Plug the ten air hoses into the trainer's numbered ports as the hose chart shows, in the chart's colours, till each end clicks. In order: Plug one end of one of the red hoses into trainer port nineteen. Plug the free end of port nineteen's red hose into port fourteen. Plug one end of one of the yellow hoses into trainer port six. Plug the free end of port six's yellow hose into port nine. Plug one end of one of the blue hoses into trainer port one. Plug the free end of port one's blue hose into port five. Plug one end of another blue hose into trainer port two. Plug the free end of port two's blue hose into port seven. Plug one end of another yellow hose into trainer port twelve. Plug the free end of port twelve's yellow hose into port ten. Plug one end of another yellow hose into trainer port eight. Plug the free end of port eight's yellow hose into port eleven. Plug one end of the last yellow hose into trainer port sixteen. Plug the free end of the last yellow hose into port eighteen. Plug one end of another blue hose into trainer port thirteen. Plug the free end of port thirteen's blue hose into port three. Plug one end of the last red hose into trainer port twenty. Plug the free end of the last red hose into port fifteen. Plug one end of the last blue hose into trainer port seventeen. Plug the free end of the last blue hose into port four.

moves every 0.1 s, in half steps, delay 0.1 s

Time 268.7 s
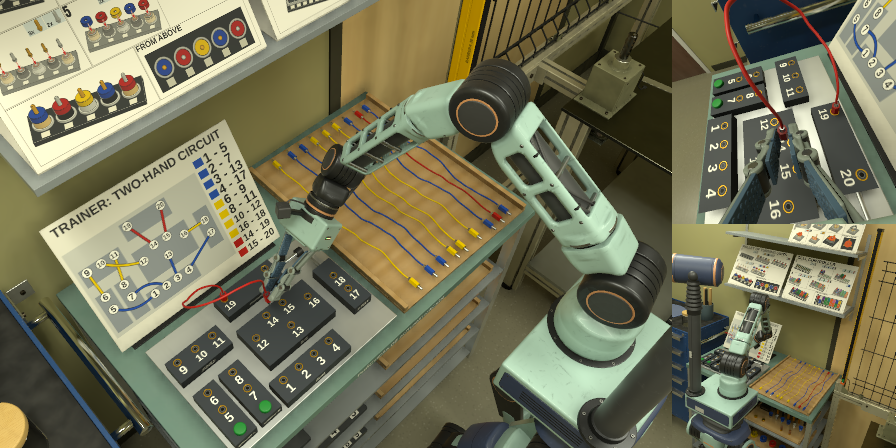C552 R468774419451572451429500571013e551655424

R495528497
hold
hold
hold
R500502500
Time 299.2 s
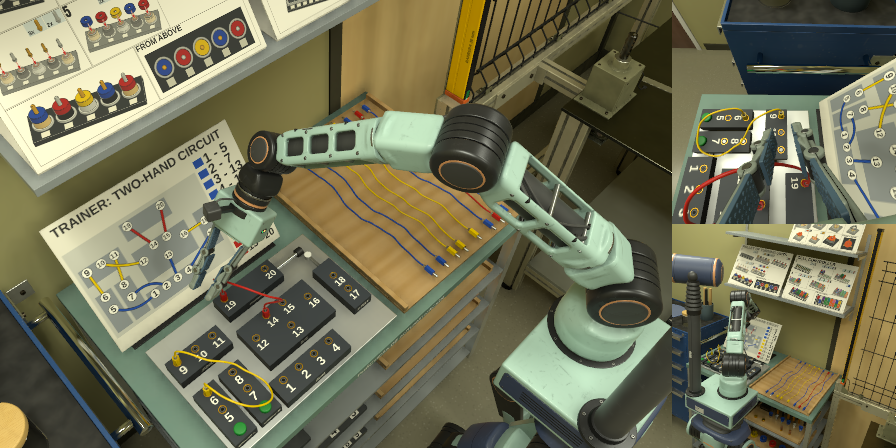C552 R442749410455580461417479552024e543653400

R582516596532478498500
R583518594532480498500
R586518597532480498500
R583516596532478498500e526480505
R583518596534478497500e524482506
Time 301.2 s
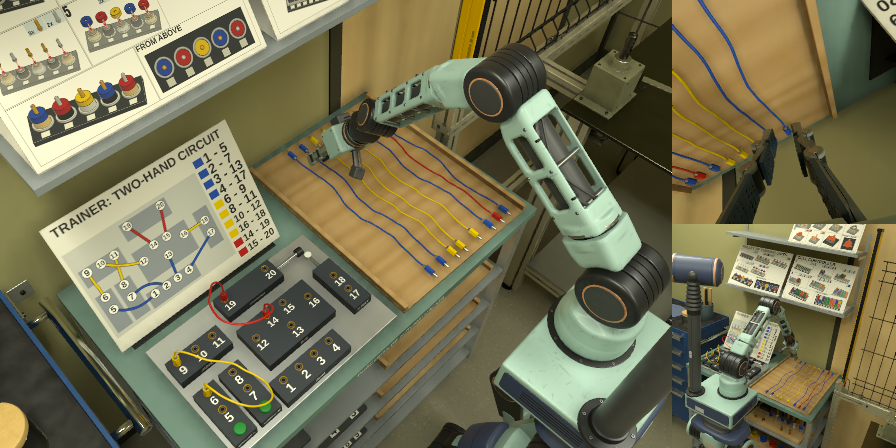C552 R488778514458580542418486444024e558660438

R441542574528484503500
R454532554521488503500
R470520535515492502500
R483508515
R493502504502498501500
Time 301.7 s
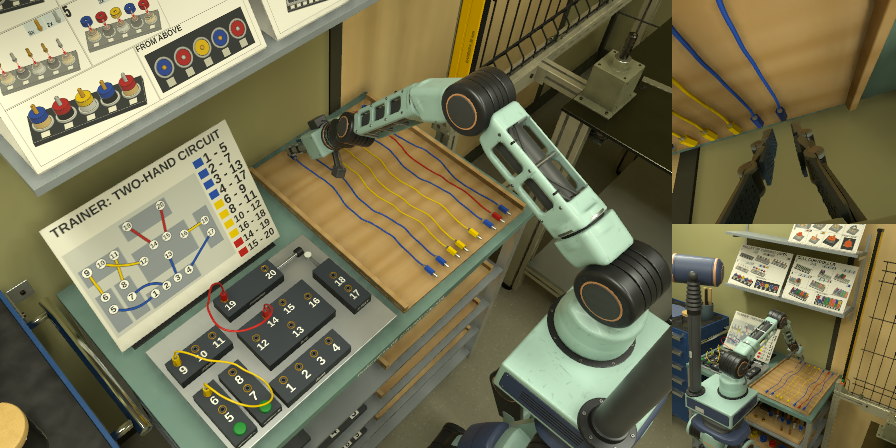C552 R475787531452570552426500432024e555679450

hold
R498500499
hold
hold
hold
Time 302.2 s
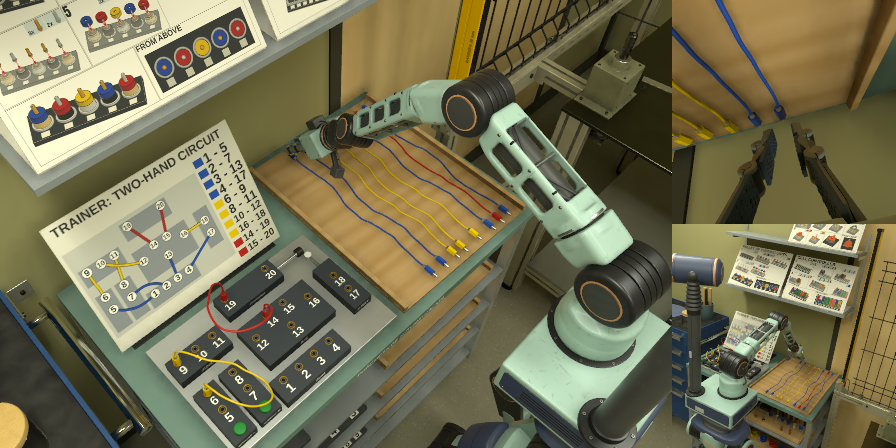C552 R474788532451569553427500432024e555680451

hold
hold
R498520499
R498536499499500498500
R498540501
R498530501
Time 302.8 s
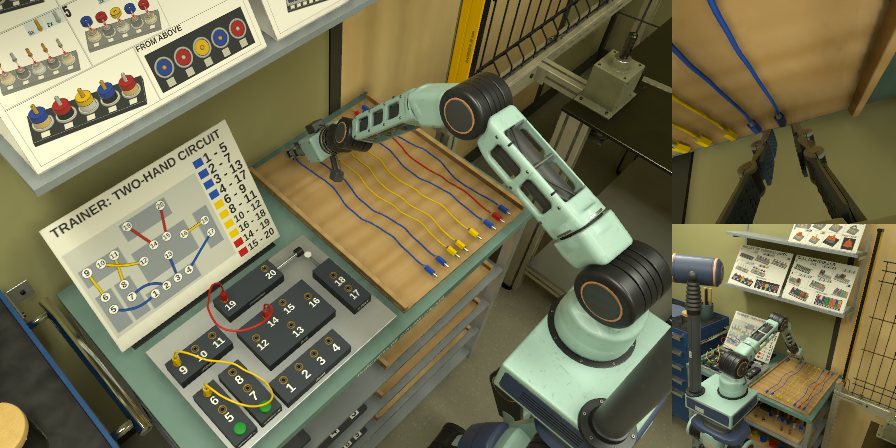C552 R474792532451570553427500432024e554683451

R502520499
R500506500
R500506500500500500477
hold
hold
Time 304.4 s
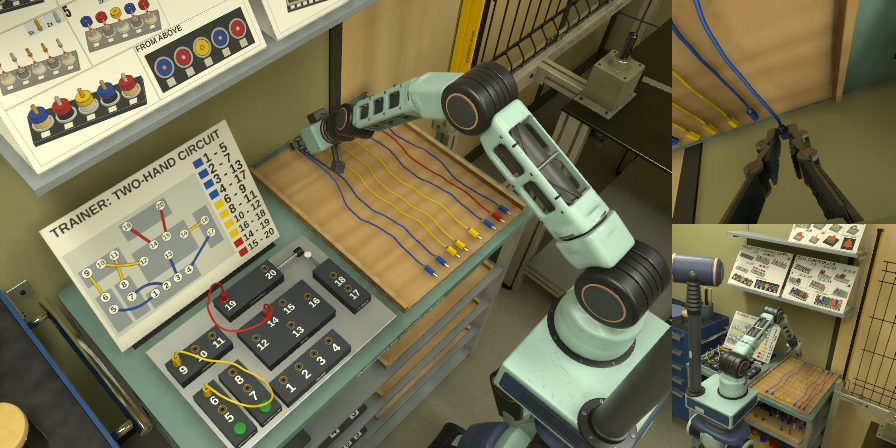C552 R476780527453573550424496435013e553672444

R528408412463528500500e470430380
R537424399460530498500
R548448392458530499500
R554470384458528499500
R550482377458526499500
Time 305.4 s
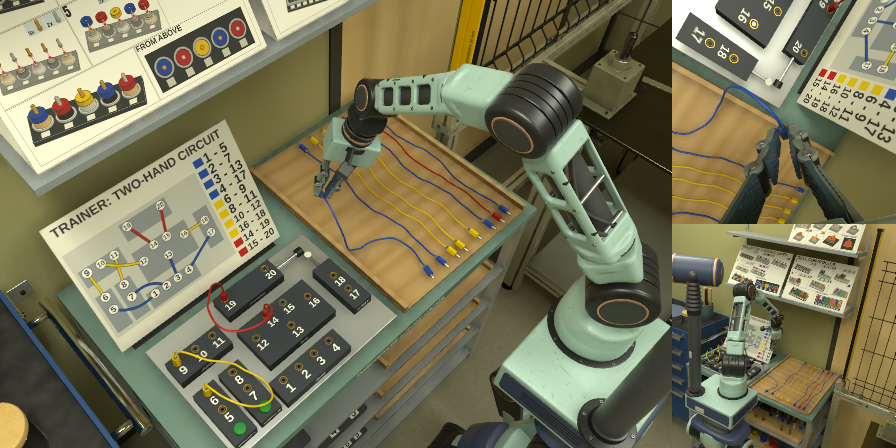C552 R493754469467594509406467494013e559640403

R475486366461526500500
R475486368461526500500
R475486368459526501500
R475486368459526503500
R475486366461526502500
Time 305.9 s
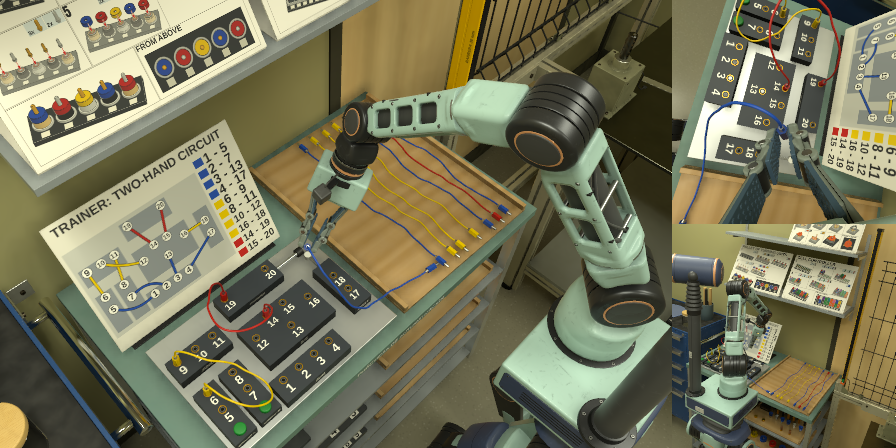C552 R486750430464591481410472533013e563636394

R476488370461526500500
R475506374459526501500e496500485
R477532382459526501500e477512490
R479568398459526503500e453528502
R484594424466524503500
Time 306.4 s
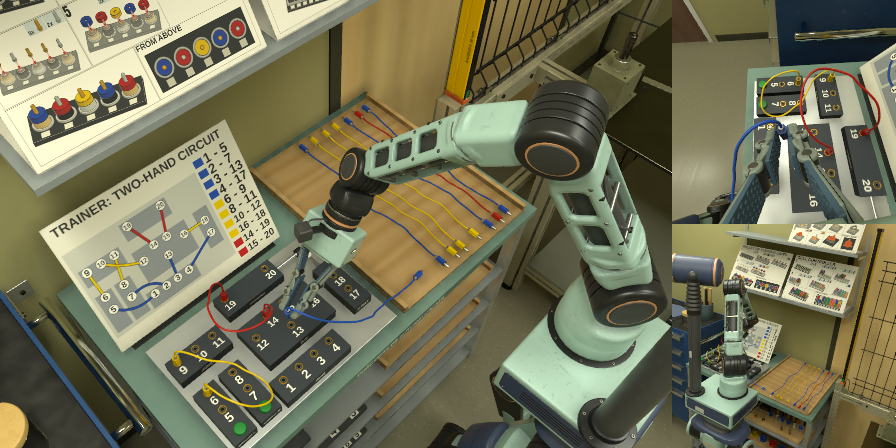C552 R480752396456580459422489561013e564635389

R490608447473518501500
R495602464484512500500
R497580480
R500554492
R502528499
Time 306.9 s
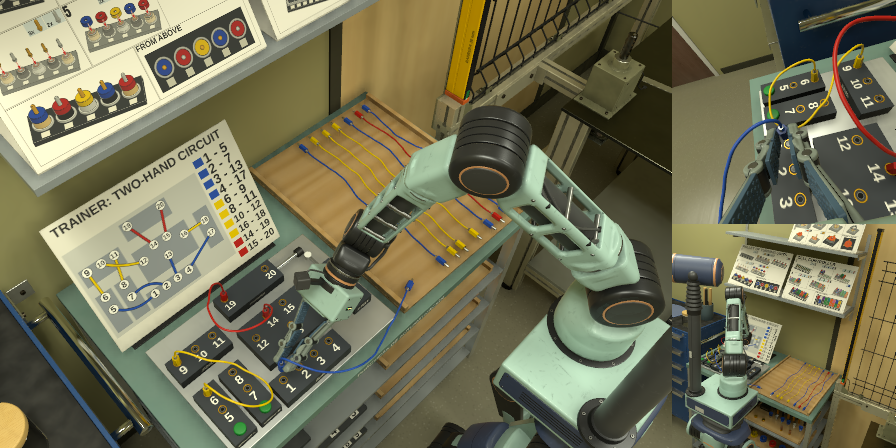C552 R477777384450572451430500571013e546649393

R500510500
hold
R500500500
hold
hold
R501500502
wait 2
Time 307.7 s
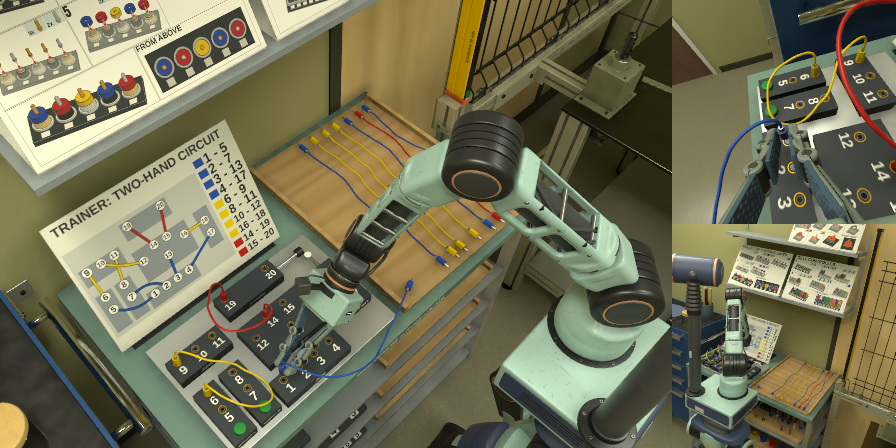C552 R477779384450572451430499571013e544651394

hold
R500502500
R499506498
R499510496e492508494
R499510498e492510494
R502510499
R502510499
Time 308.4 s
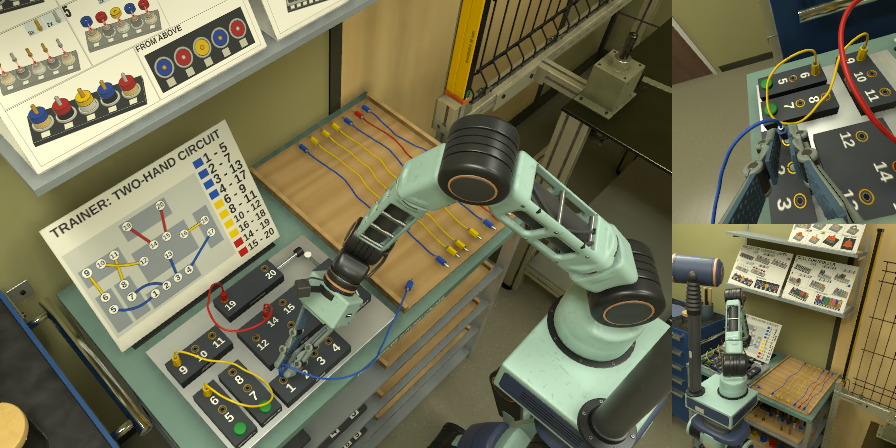C552 R477781384450572451430499571013e543652393

R500512500
R498510501
R500510500
R502510499
R500512500
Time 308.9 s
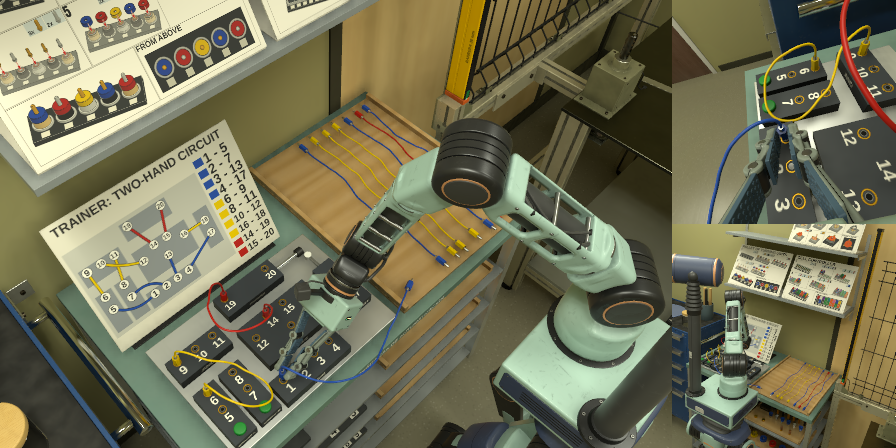C552 R477784384450572451430499571013e541654393

R501512502
R500514500
R500516500
R500516500
R500520500502502499500
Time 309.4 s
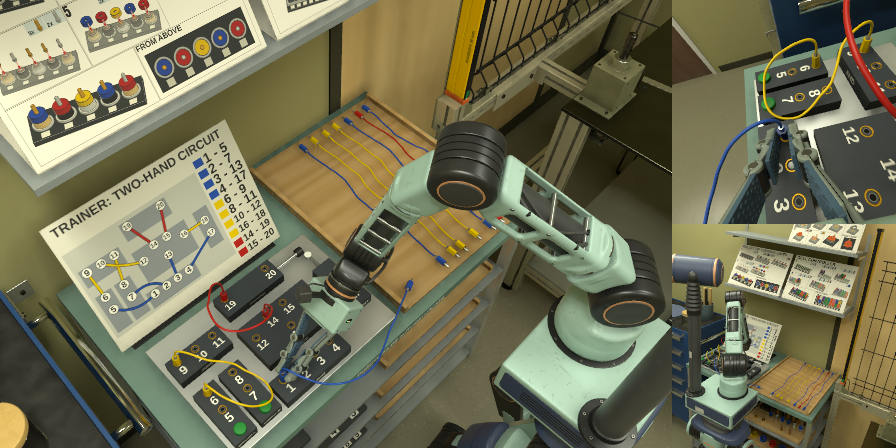C552 R477785384450571451429499571013e540656394

R500522500
R500526500
R500522500
R501526502
R501530502503500495500
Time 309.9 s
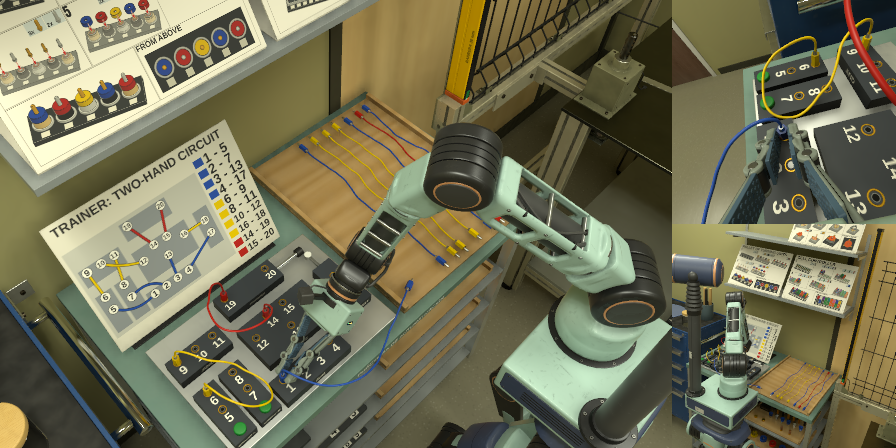C552 R477787383448570450430499571013e538658395

R498502501503500497500
hold
hold
hold
hold
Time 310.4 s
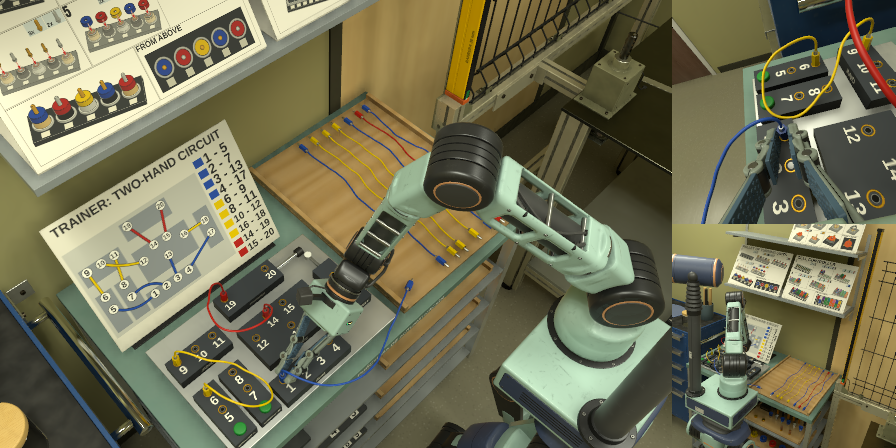C552 R477787383449570451430499571013e539657395

hold
R500500500500500500500
hold
hold
hold
R500500500500500500510
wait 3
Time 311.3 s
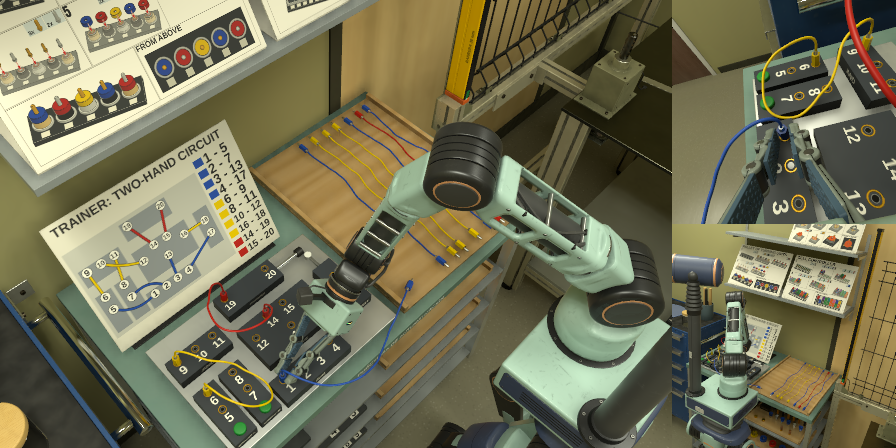C552 R477787383449570451430499571021e539657395

hold
hold
R508480508503500495500
R517456518505500495500
R531428529510500489500
R541410537516500481500
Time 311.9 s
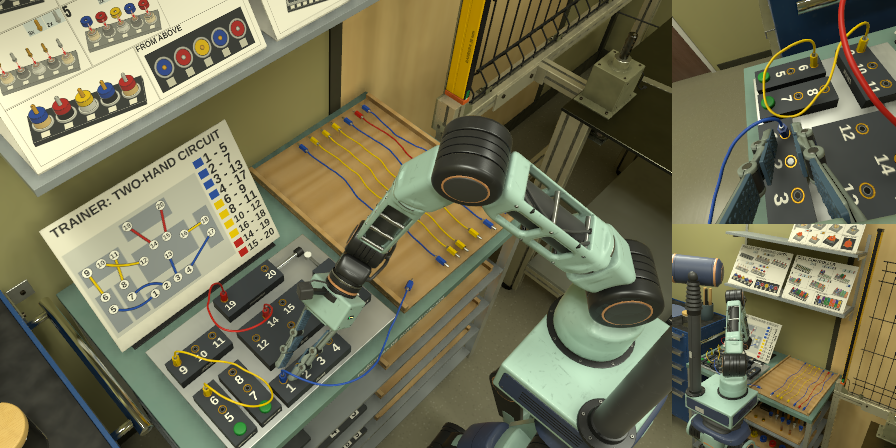C552 R478784385450572452430499571023e543653394

R541394539522500475500e600416457
R541388537527500470500e602430446
R545394544532502465500e592446449
R556416555534502464500e571464463
R575458573532502465500e543480476
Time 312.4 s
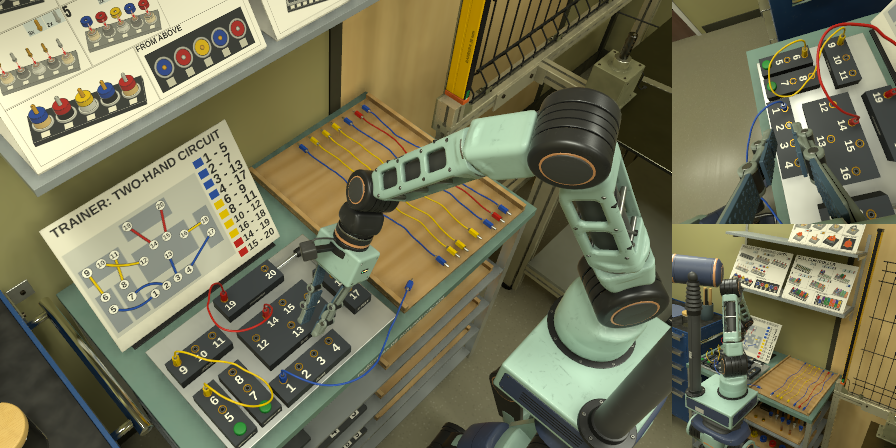C552 R489757394466588467430500572023e568633384

R591504583531502467500e516496483
R598526590531502467500
R598528588531500467500
R600534587530500465500
R594546582530502465500
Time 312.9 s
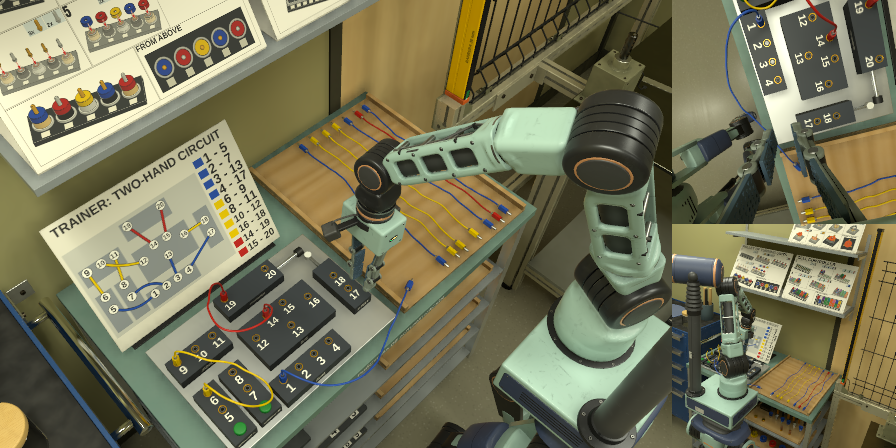C552 R511753415494600494432500573023e574631380

R579572570532502467500
R560596554531500467500
R546604541529500469500
R538598535526500472500
R527572524520500480500
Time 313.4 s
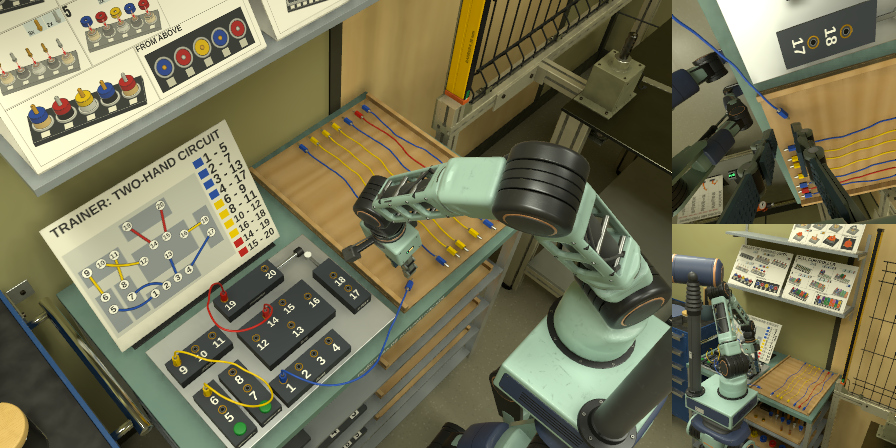C552 R533774434526594523433501574023e553645371

R519548516513500488500
R510524506
R502508501502500499500
hold
hold
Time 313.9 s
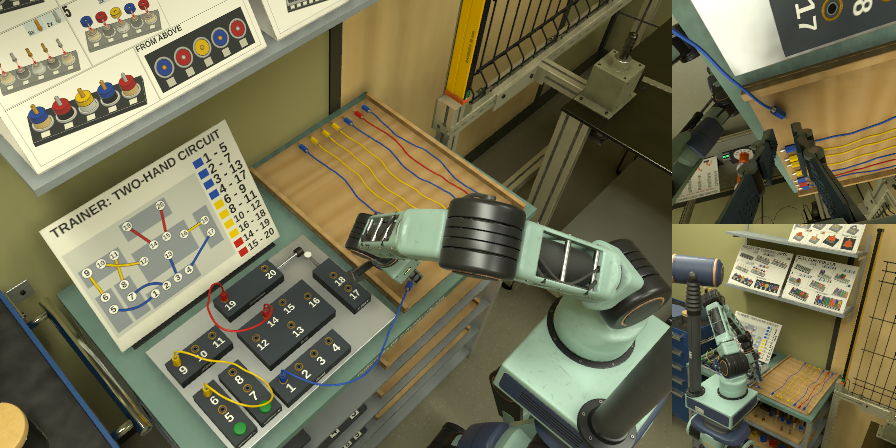C552 R538785438536588532433500574023e541657366

hold
R501504498500492500500
R501508496502484499500
R500510494503474497500
R500512494503468497500
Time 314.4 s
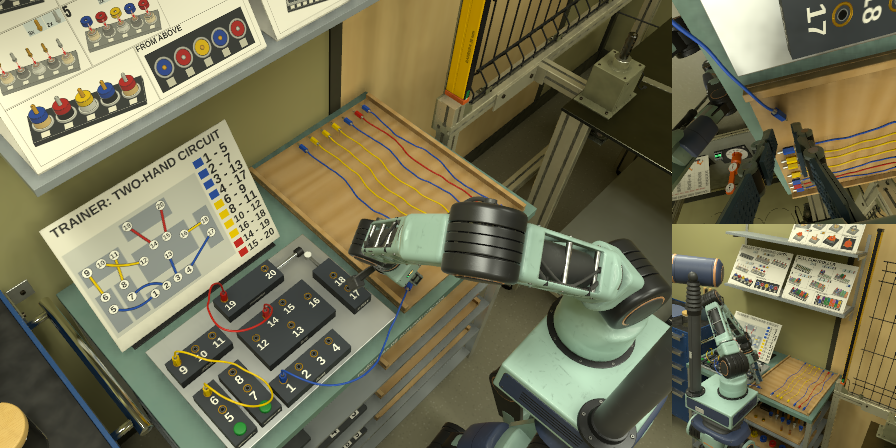C552 R537786437533587536427500568023e542657364

R500514494503466497500
R500514494505466497500
R500516494505470497500
R501518496504476499500
R499524498502486499500
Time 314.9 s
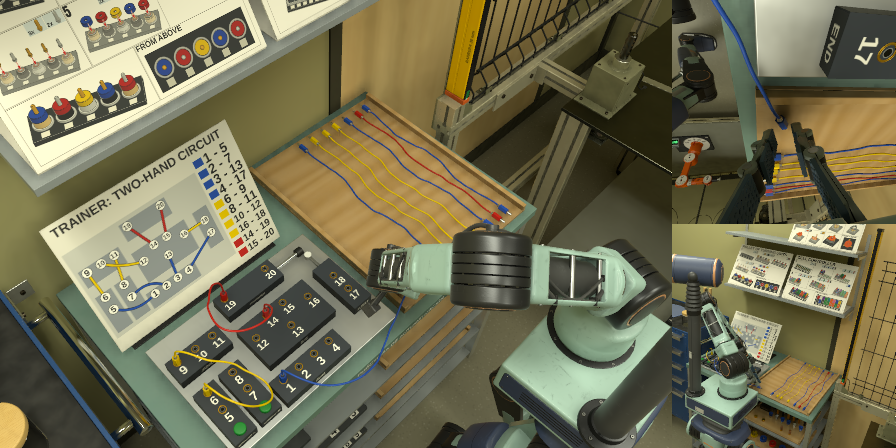C552 R537790436523585548410500544023e543660356

R500526500500494500500
R500516500
R502506499
hold
R500500500500500500477
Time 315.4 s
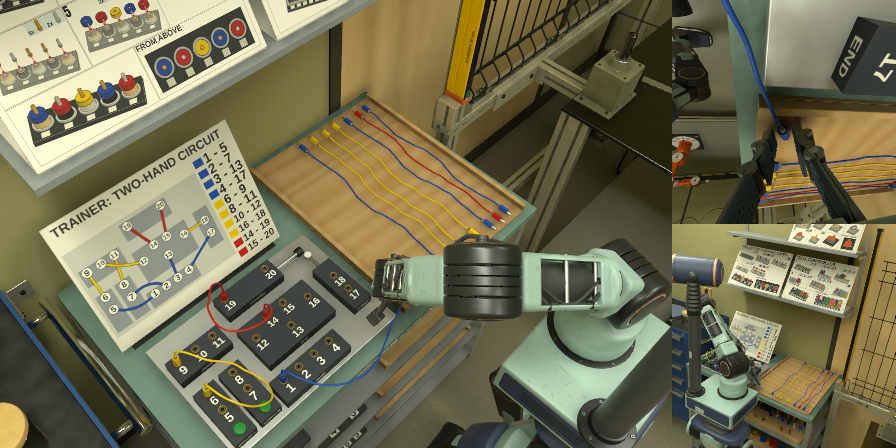C552 R538795435521584549408500540023e541663355

hold
hold
hold
hold
hold
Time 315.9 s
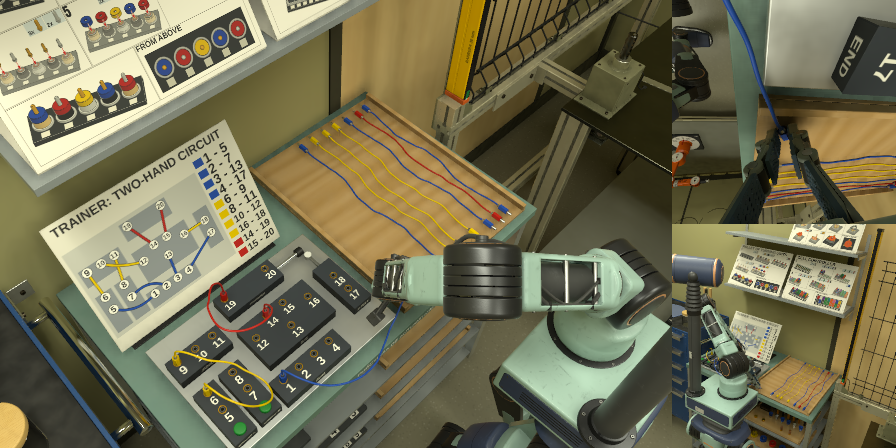C552 R538795435521584549408500540013e541663355

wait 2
R497476497
R492448492498502501500
R483418484491504505500
R472400474486504510500
R458392466479506514500
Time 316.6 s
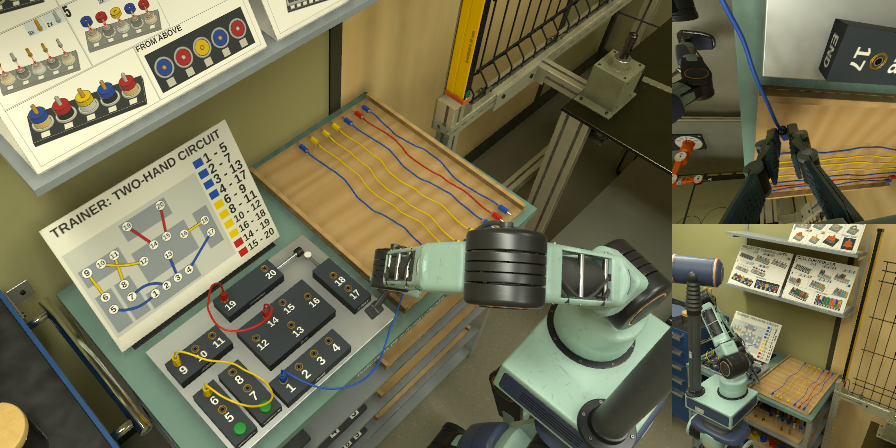C552 R536784434520586547409499541013e549654356

R441396458472508518500
R422412448466510521500
R411434437465512524500
R399454425463510524500
R394470421465510524500
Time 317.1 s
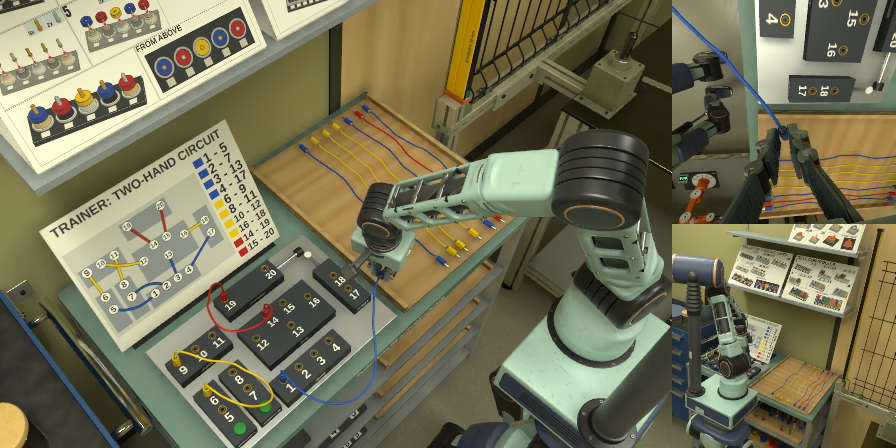C552 R519760421506597522413494548013e570634370

R392476419465510524500
R389478418465510524500
R389478418465510526500
R391478417464510526500
R391476417464508526500
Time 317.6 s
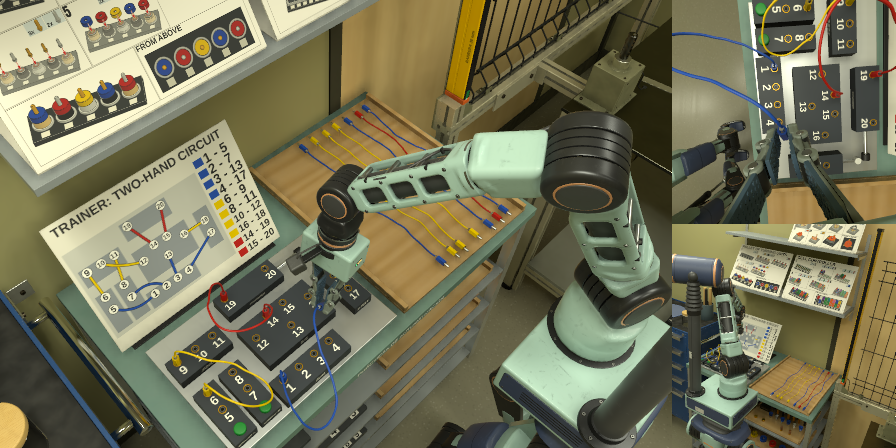C552 R490752400486599491419493558013e567634376

R392480421465510526500e466518511
R393498419464510526500e456526512
R398526420462510527500
R413562436464512526500
R431592452467512525500
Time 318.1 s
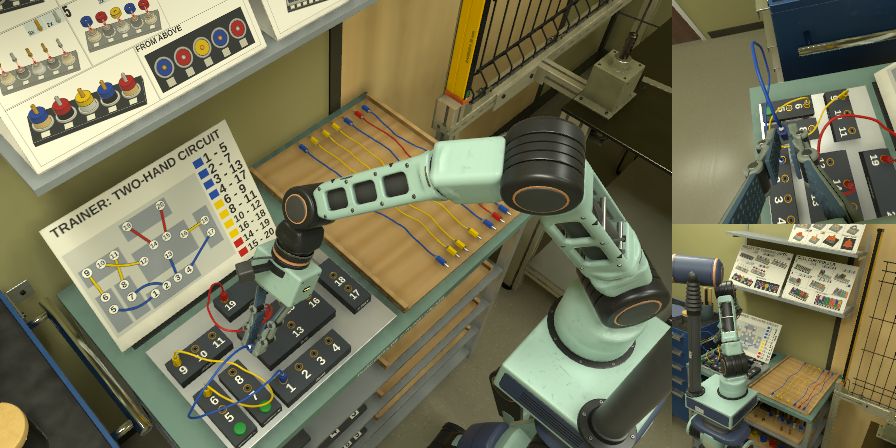C552 R462751378463585463425496566013e556641380

R452604467476508519500e425570539
R470600479485506512500e434570526
R482580486
R490556494499502502500
R497530497
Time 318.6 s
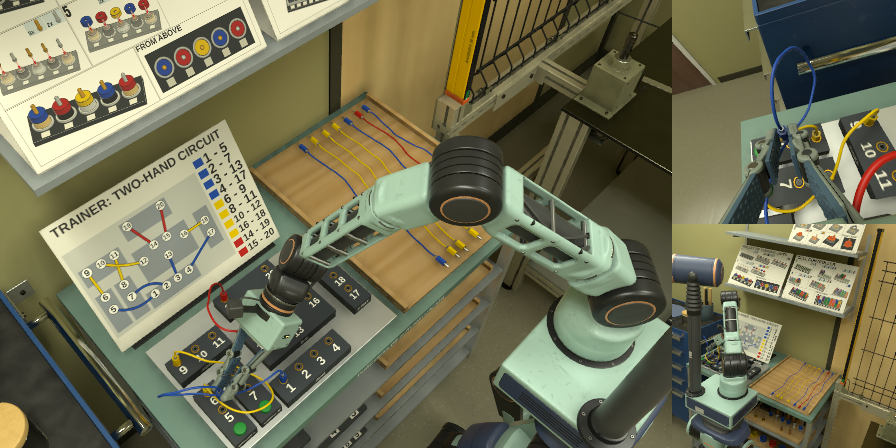C552 R450775369450571451430499571013e538657388

R500512500
hold
hold
hold
hold
hold
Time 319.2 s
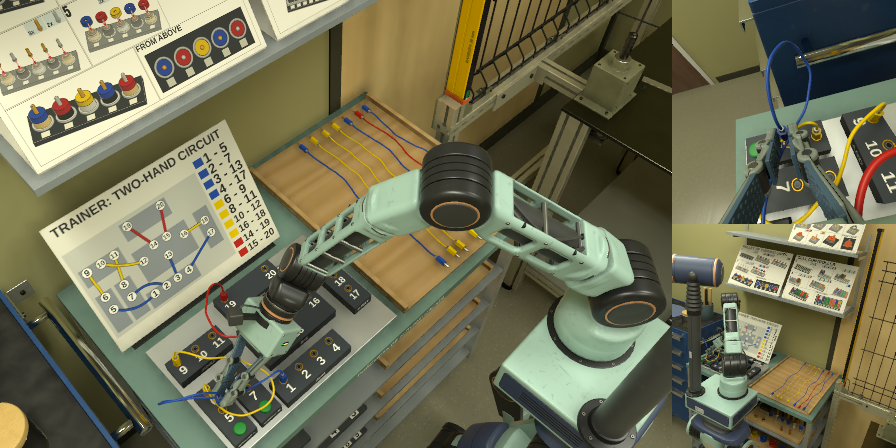C552 R449779369449571451430499571013e536660388

hold
R500504500
R500508500
R500510500502500499500
R500510500
R500510500
R498512501
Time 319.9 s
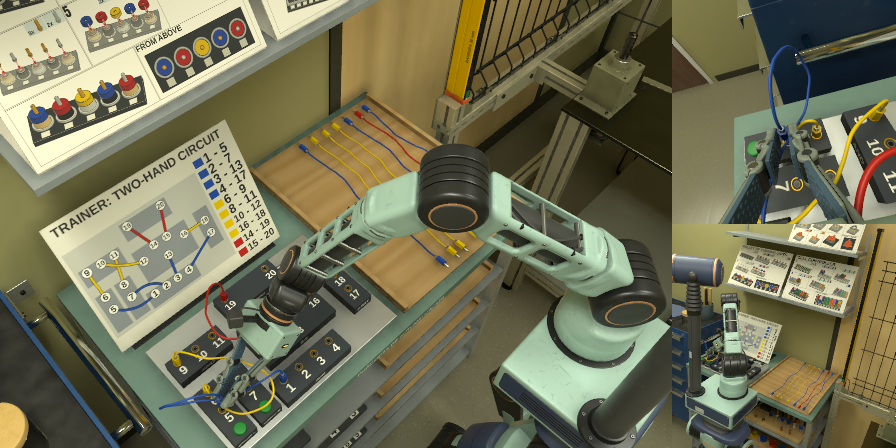C552 R450781369450571451430499571013e536661388

R498512501
R500512500
R500510500
R500510500
R500512500
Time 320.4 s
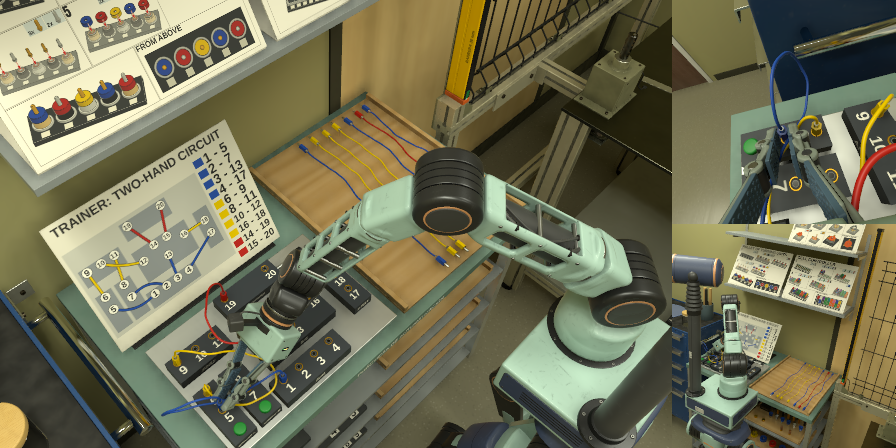C552 R449783369450572451430499571013e534663389

R500514500
R500516500
R500518500
R500520500
R500522500501500498500
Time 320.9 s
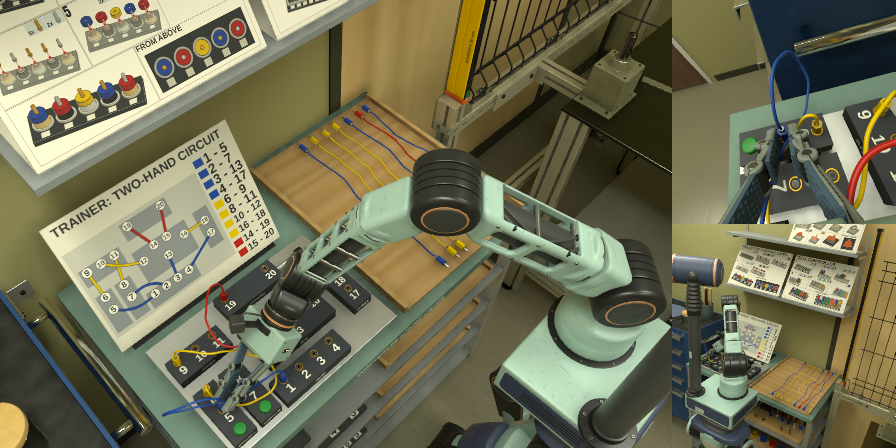C552 R449785369449571451430499571013e533664389

R500526500
R500530500
R500528500
R498502501501500498500
hold
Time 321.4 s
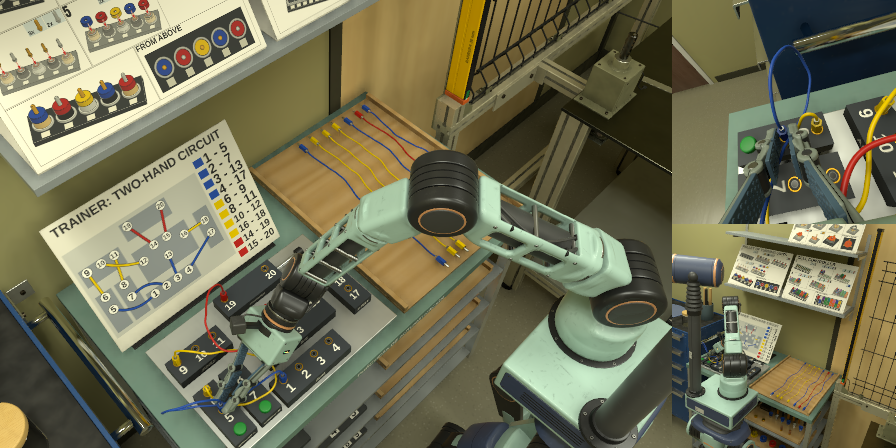C552 R449786369449570450430499571013e533666390

R500502500
hold
hold
hold
R500502500501500498510
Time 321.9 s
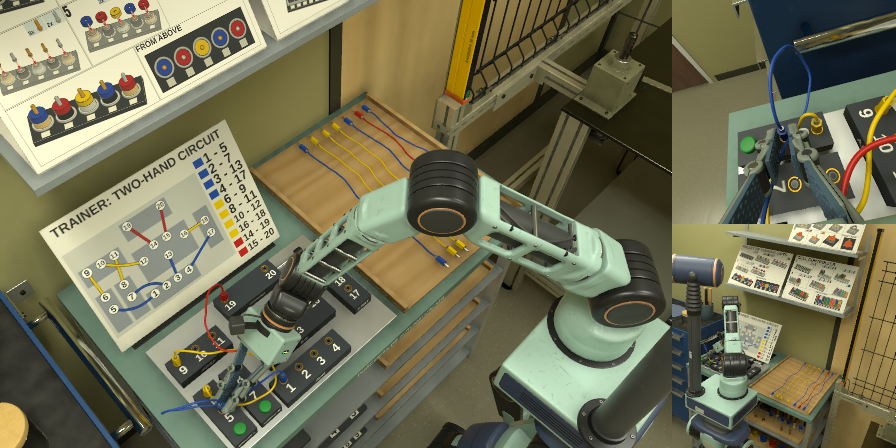C552 R449786369449571451430499571013e533665390

hold
R500502500
hold
hold
hold
R508480506
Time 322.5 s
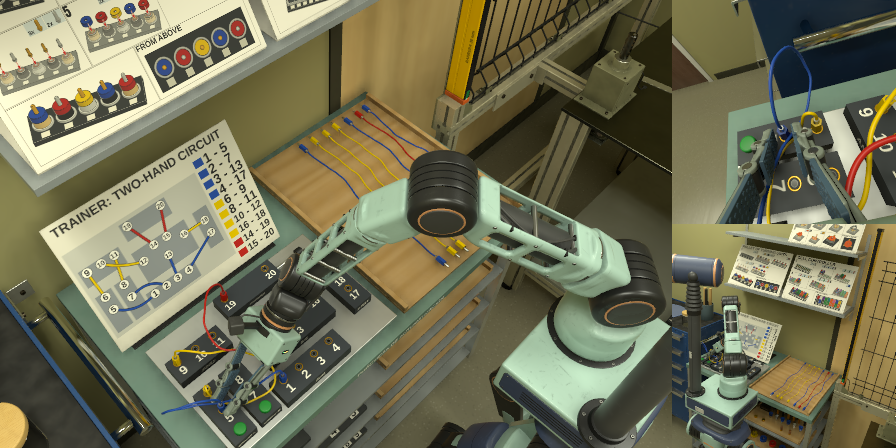C552 R449787369450571451430499571023e533665390

R517454516504498499500
R529426530510492499500
R539408537518488499500
R539394539525484500500e572420475
R537386538529480499500e576428467
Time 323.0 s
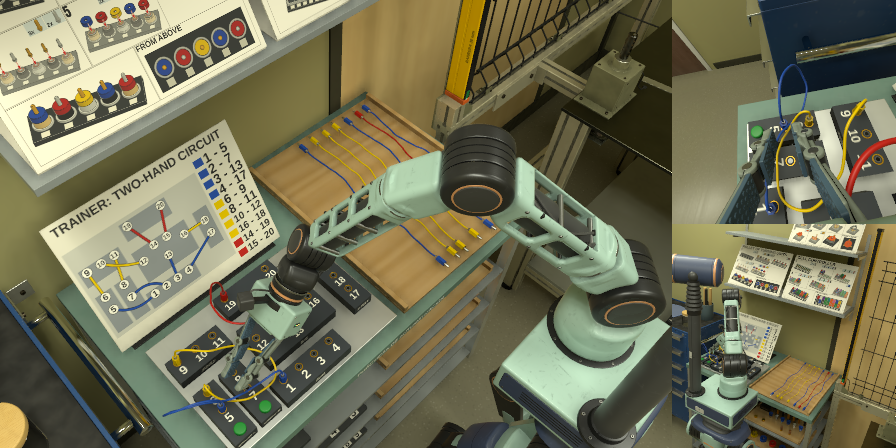C552 R456769376453576456426492566023e542653389

R538394548532476498500e573440472
R541412568534474497500
R546452593532476498500
R552492610531478498500
R555514622531478498500
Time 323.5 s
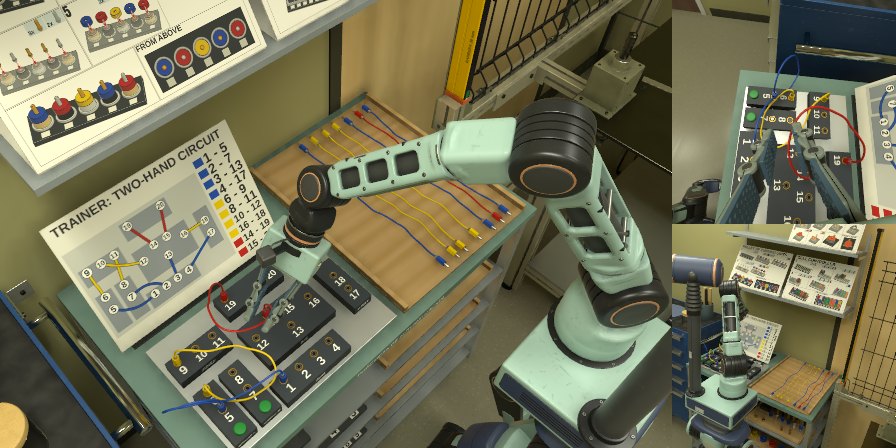C552 R468748394461587471414476545023e560637384

R553516620531478498500
R555516622531480498500
R555518622531480498500e505498517
R555518620531480498500
R552516619531480498500
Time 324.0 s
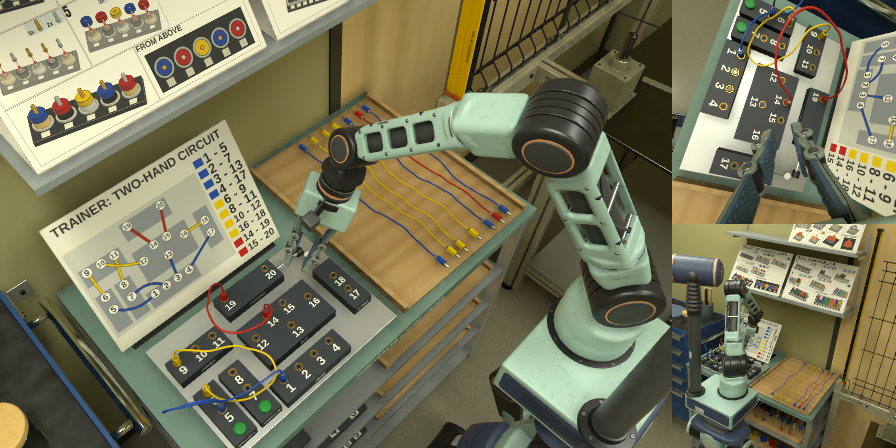C552 R483752427466593489407468519023e563636391

R553516620531480498500
R552516619531480498500
R555516620531480500500
R555516620531480500500
R555516620531480498500
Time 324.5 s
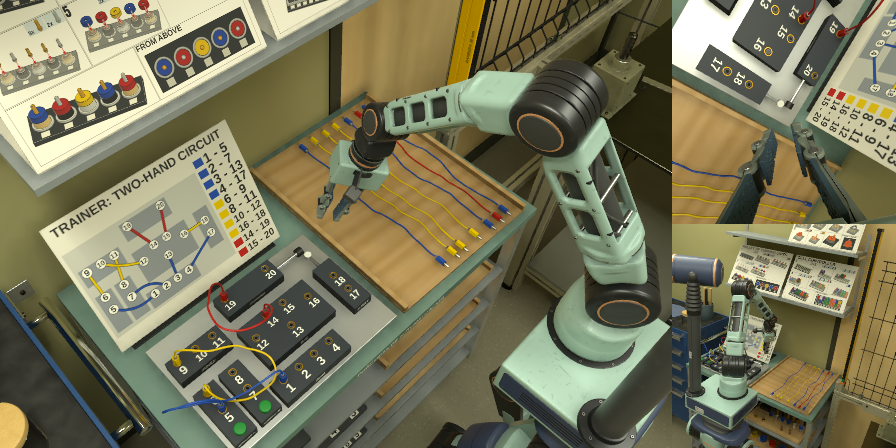C552 R498757460466594509406467492023e565636400

R550516619531480498500
R534522619533480499500
R514530623533478499500
R481542615531478500500
R455550609531480500500
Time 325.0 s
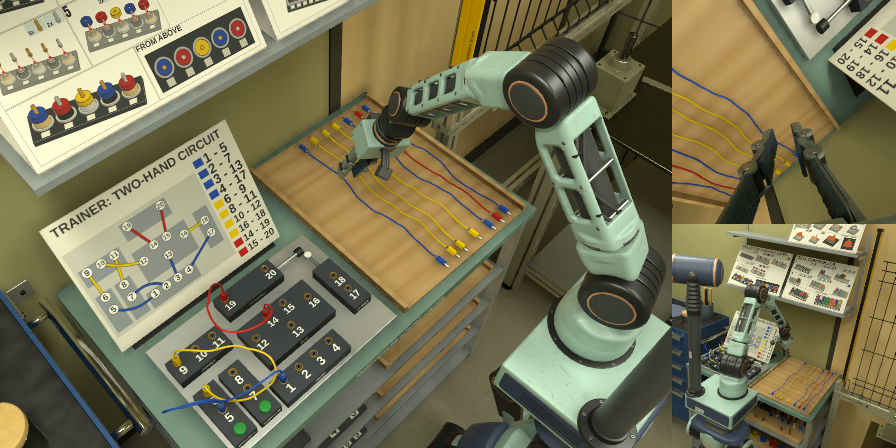C552 R507763492464589529410475464023e566640416

R443554604531480500500
R438554601531480500500
R437554604532480502500
R436554600532480502500
R440550595530482502500
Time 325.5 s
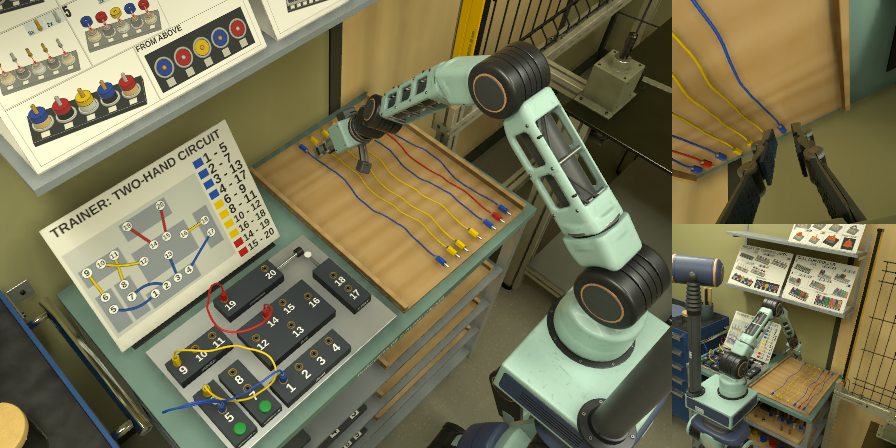C552 R492778521458579545419489443023e561659440

R446544583526482503500
R461532562519486503500
R474520542513492503500
R484508519507496502500
R490502503502498501500
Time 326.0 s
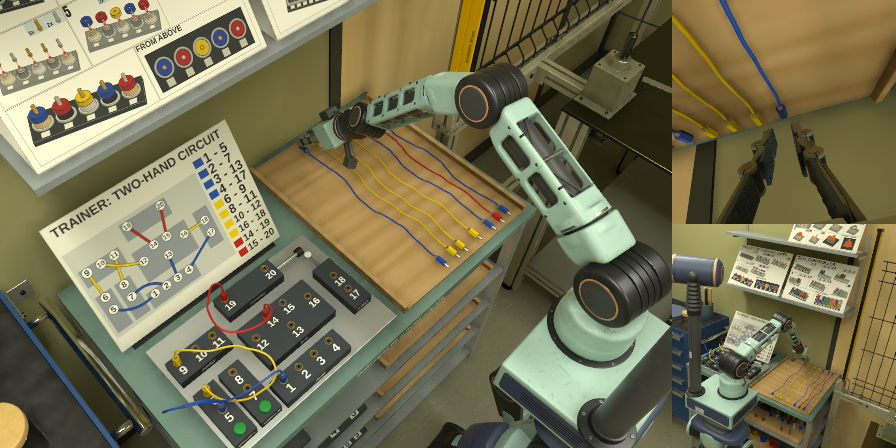C552 R482787538452570553426500433023e561679455

hold
R498500499
hold
hold
R498500499
hold
